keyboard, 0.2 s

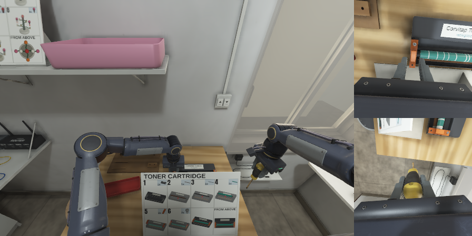R 357 519 315, 0 100 0, -22 0 98, 32. L -18 668 401, 0 100 0, 100 0 1, 26. Base. Camera 765, 0 59 81, 100 0 0

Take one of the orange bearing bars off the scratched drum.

R> x32 L> f4
